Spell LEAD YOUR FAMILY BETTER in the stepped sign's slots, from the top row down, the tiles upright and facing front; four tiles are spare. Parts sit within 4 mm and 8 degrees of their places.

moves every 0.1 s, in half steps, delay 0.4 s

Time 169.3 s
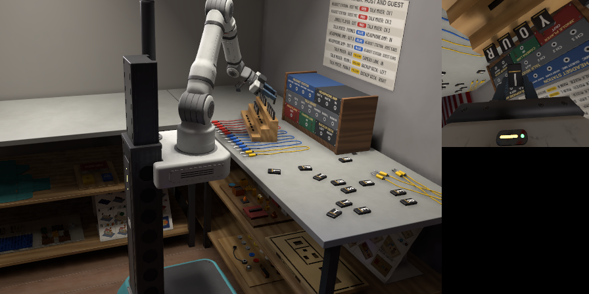C522 R567642780584555505514470594031e500540715

R479580565479484493500
R496574534486492497500
R503560513
R506536501
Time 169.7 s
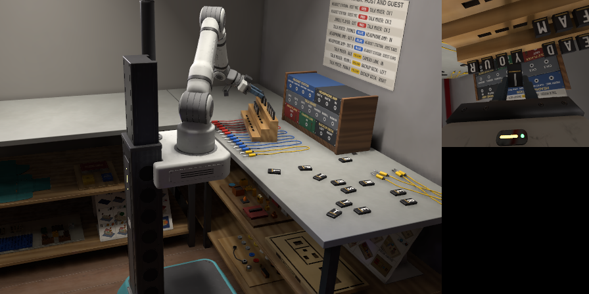C522 R555650801587548508496492600031e494552731

hold
R500502498
hold
hold
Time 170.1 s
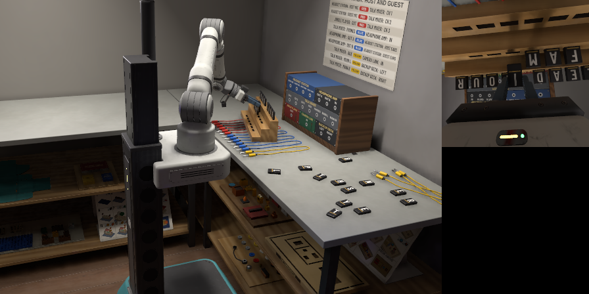C522 R554664808588547508491500600031e493564742

R500500500
hold
R500504500
R498510500498498500500
R498516500
R498520500
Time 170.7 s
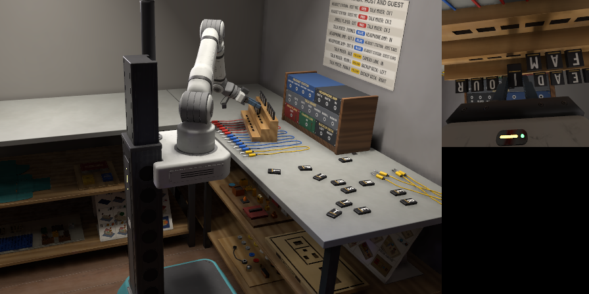C522 R554665807588547508491500600031e494566743

R500522500
R500526500
R500524500
R500522500
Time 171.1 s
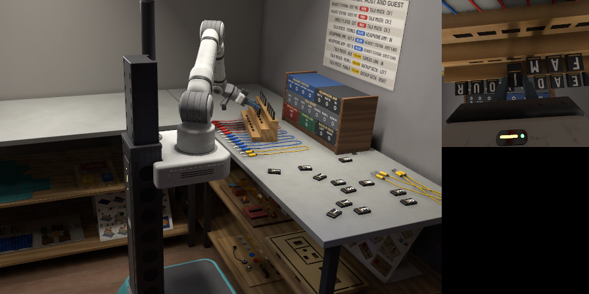C522 R554667807588547509490501599031e494567744

R500514500
hold
R500502500500500502500
hold
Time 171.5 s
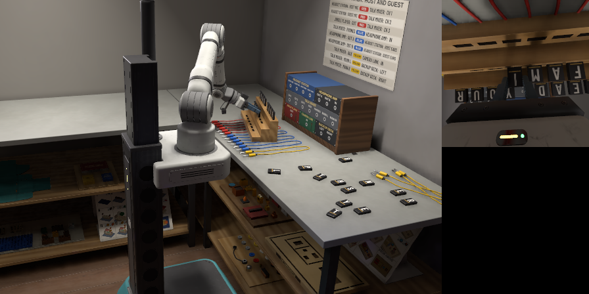C522 R554672807588547509490501599031e494570746

hold
hold
R500502500500500500510
R500502500500500500504
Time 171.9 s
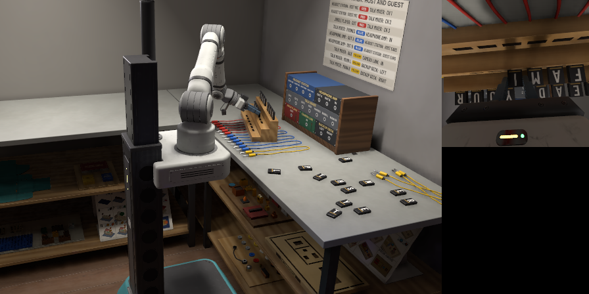C522 R554673807588547509490501599031e494571746

hold
R500500502
R498498500
R486484497
R476468496
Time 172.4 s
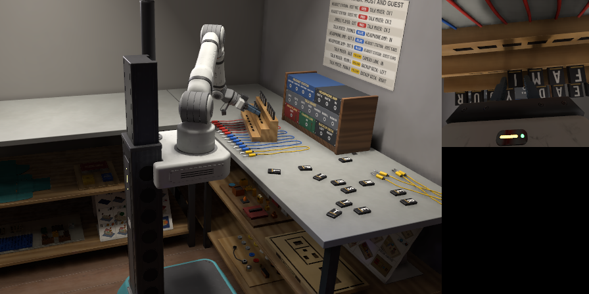C522 R554673807588547508490501600040e494571747

R475458492502498500500
R488452482503496503500
R511440464505492503500
R536428441507490506509
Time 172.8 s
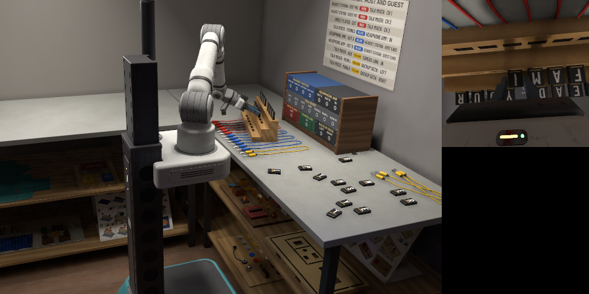C522 R553672807588547509490501599035e494570746

R556428419512488511500
R565436407514490516500
R570456396517490523500
R569474390518492527500
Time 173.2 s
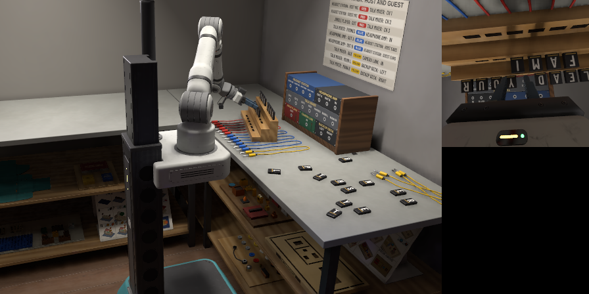C522 R551663804587548512487499599035e492561740

R565498382516494535500
R555514380512498542500
R544530375509500548500
R532540372506502551500
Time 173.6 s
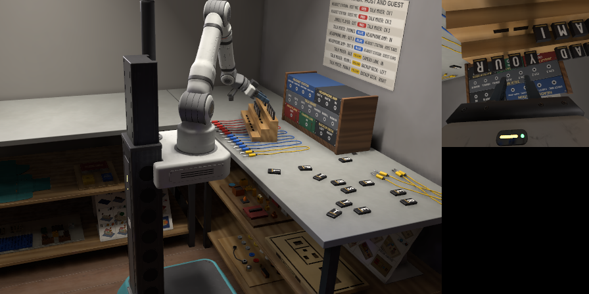C522 R563650786580555523480488597043e500543719

R519550369501502554500
R508554372498502555500
R497554375496502555500
R490554378493502552500
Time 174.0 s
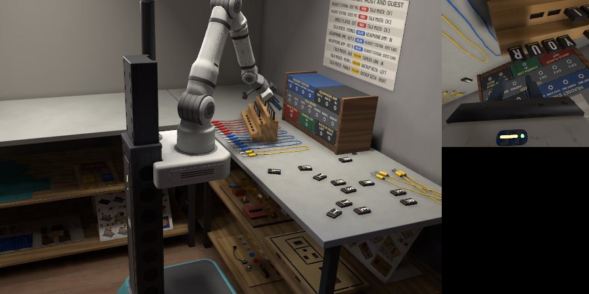C522 R574652762561572531483473595044e508534699

R484556374489502553500
R481556371486502554500
R478552367484502554500
R477550364484502554500
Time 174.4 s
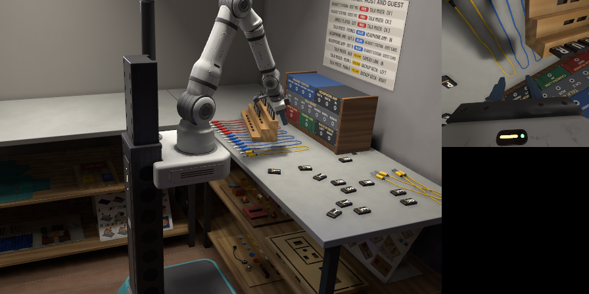C522 R576662737531590531495469595044e516532687

R477548364483502551500
R477546364479502550500
R479540381480502545500
R481534404482502537500
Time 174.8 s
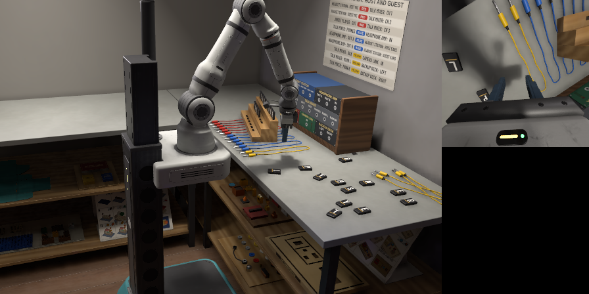C522 R573672711497597523507477597044e529536680

R486534441487502526500
R490534475493500513500
R495528497
R498516501
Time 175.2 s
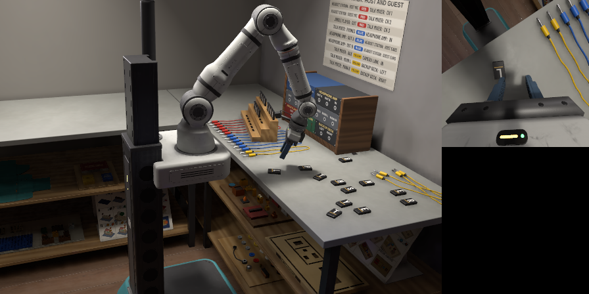C522 R568681685464593512514493599044e544545671

hold
R502500500500500500500
hold
hold
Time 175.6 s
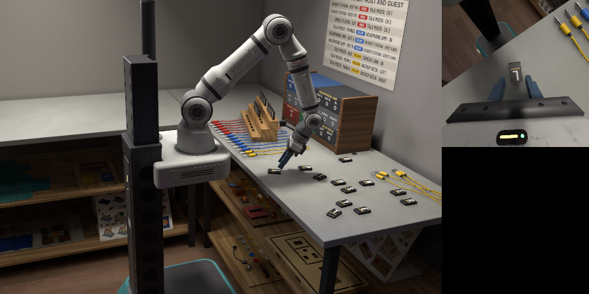C522 R566687677454588507515500599044e552551669

hold
R493518504500494500500
R486532505500490500500
R486538505500490500500
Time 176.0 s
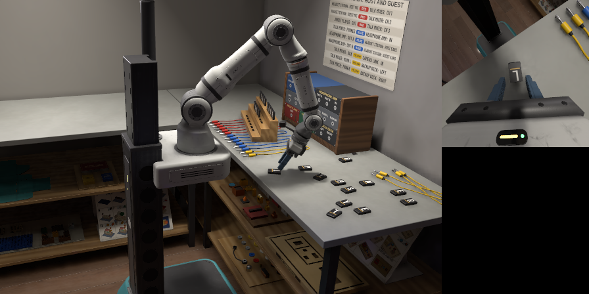C522 R566688677454588507515500599044e553552669

R491528502
hold
R498504500
hold
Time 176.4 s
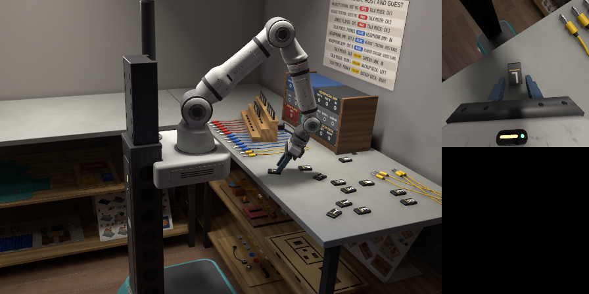C522 R564692678453588505511500599044e555554670

R500502500500500500478
hold
hold
hold
hold
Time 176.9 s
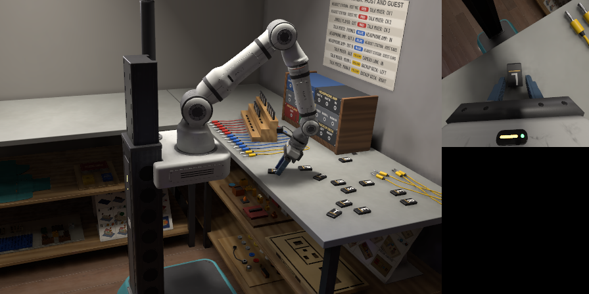C522 R564694678453588504509500600044e556556671

hold
hold
hold
R500486500
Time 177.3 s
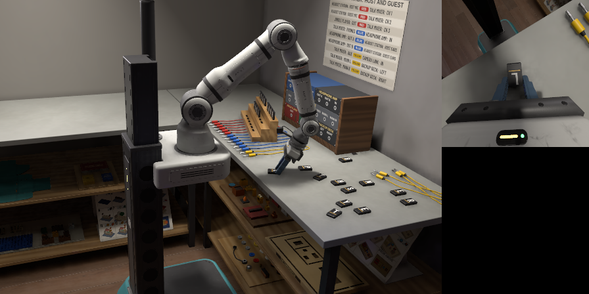C522 R564694678453588504509500600031e556556671

R499470504502502499500
R497462522504500491500
R496464547508500484500
R495466585513498472500
R494464614518498461500
R489462631518498453500
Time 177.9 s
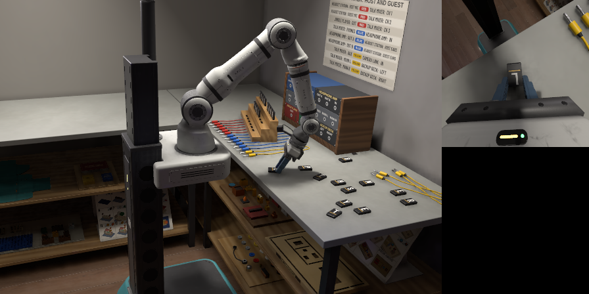C522 R564692678454588505510500600031e555554671

R490460638517498451500
R491460640513496448500
R491458640512494445500
R487454639510492443500
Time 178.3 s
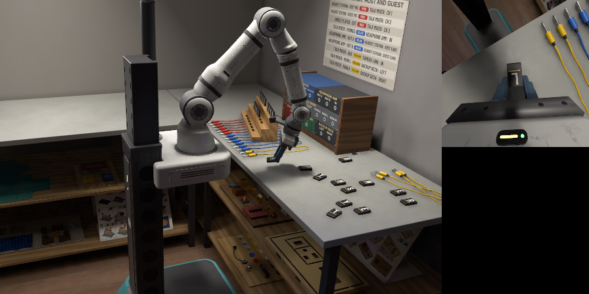C522 R563685693470595512508490599031e543545677

R485450639508492442500
R485446639507492442500
R485446639506494444500
R484448638503496447500
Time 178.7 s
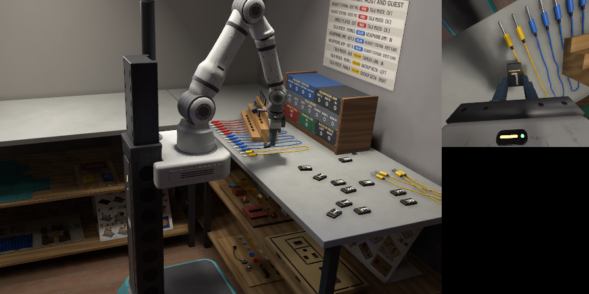C522 R561677720504598520499480598031e524536687

R481456640501500449500
R479468639496506450500
R480480637494510451500
R487492633489512452500
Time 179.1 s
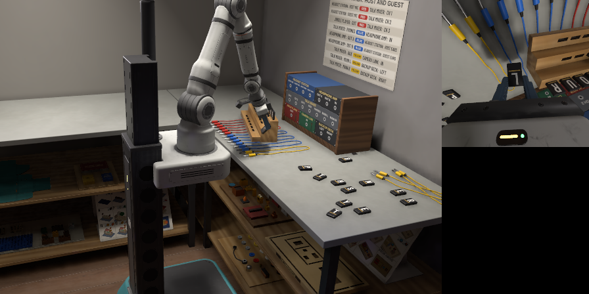C522 R558668747540588526486478597031e509533698

R496498623487514455500
R505502596487514462500
R510502566491512471500
R510510534494506482500
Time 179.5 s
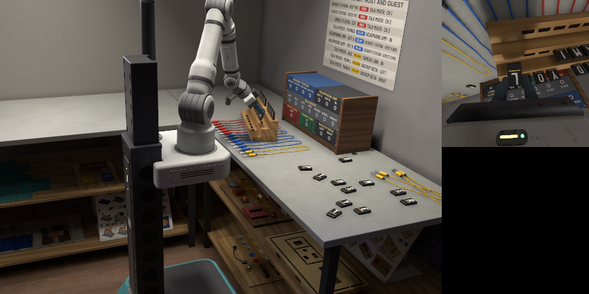C522 R554661775568569522482486597031e499540716

R505520512498502491500
R502520500
R500512498
hold
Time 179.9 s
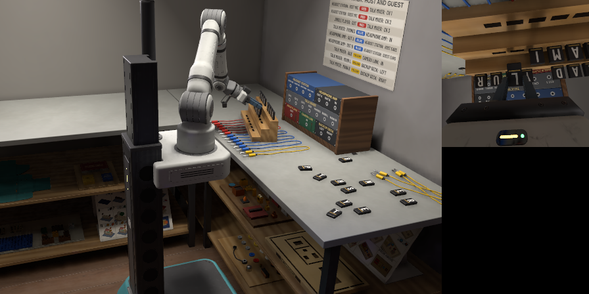C522 R555661795586550510489499599031e495556735

hold
hold
R500506500498500500500
R500514502
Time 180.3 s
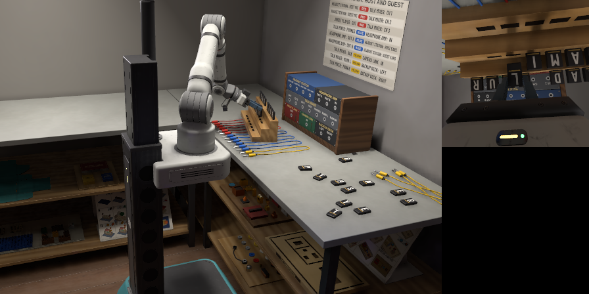C522 R555664796588547509490500600031e495560739

R500520502
R500520500
R500522498
R500526500
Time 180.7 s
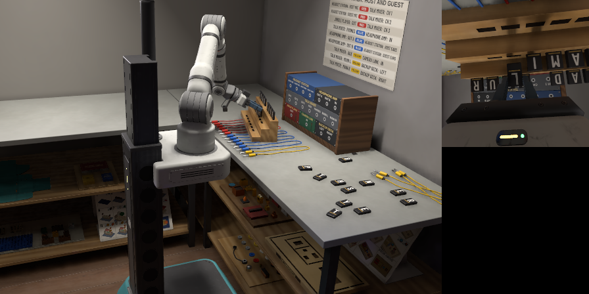C522 R555665796588547508490501600031e495560739

R500524500
R500518500
R500510500
hold
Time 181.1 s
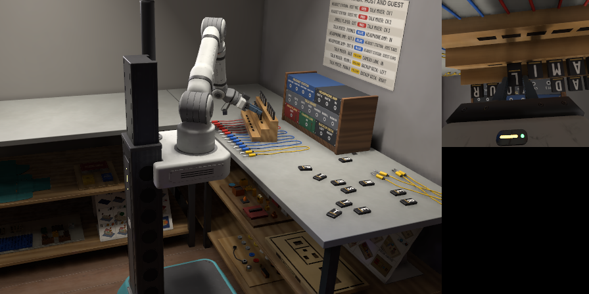C522 R555670796588547508490501600031e495563741

R500504500
hold
hold
R500504500498500501510
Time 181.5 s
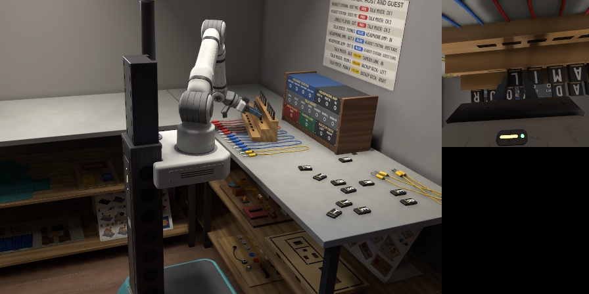C522 R555672796588546508490500600031e495566743

R500504500498500501504
hold
hold
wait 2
R492490498
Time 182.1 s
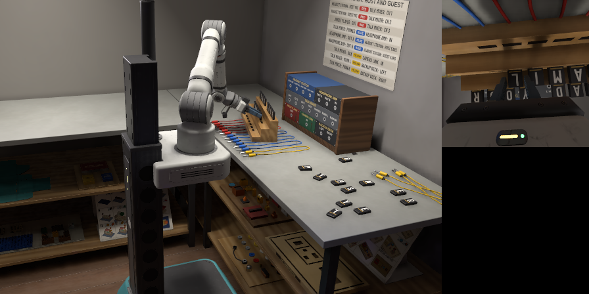C522 R555673796588546508491501600040e495566743

R480476497
R473462493502498500500
R476456488501494502500
R495450472499490506500
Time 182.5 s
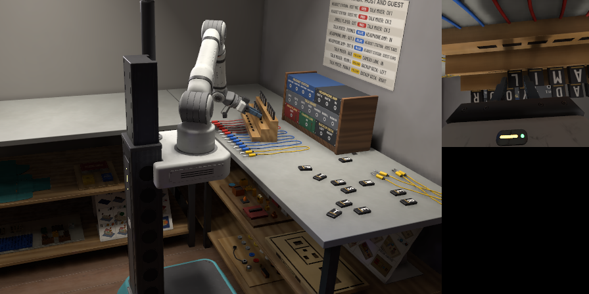C522 R555673796588547508490501600035e495566743

R518440447498484510500
R541434422497480514509
R555440405496478517500
R564454394497478520500
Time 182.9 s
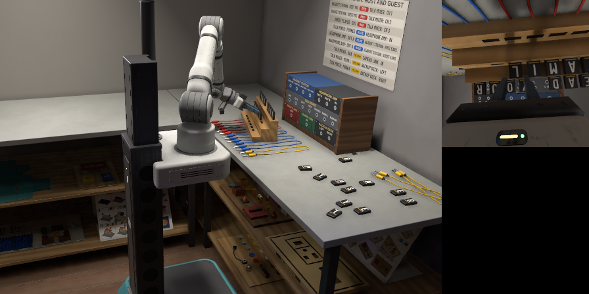C522 R551667795588547510488501599035e493561739

R567470389498480524500
R566486385497484526500
R567502383497486530500
R563516382496490532500
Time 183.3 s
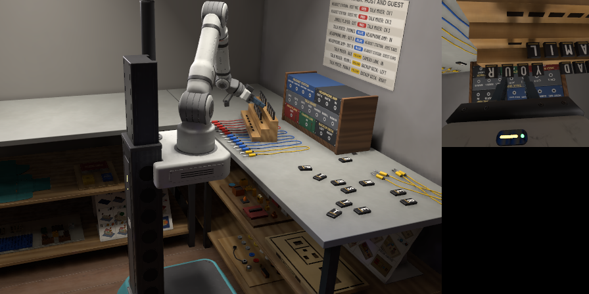C522 R557655782581555520476501597038e497544722

R562526379495492536500
R560532379493494535500
R558536378493496537500
R556534378493496537500
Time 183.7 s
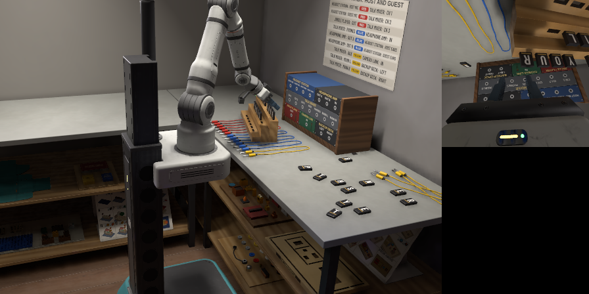C522 R570652759567569528464497593044e505533699

R552536377495496538500
R551536373493496535500
R549536372492496533500
R547534372490494532500
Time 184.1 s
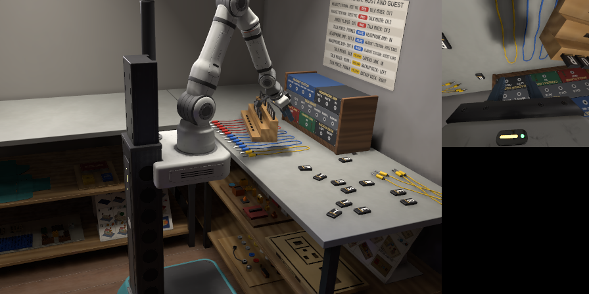C522 R582657735546584527461492592044e514531686

R545532371488494532500
R545530371486492530500
R545530371485492527500
R544530369483492527500
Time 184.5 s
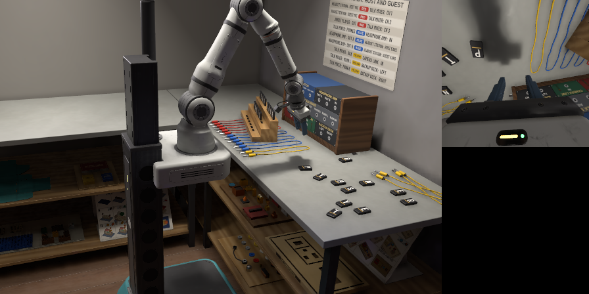C522 R593664710523594525461486591044e526534677

R542530368481494526500
R542528368481494526500
R542526368479494526500
R542526366479494526500
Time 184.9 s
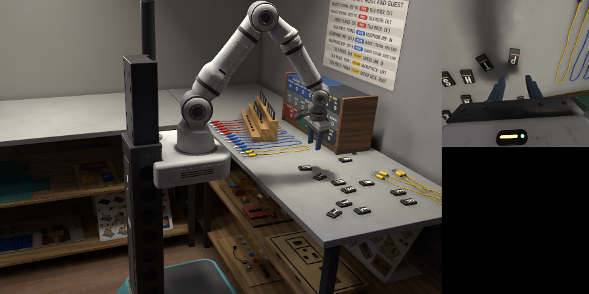C522 R602670684502598518459485590044e540541668

R542526366478494523500
R542526368476494523500
R539524370474494522500
R534524383474494520500
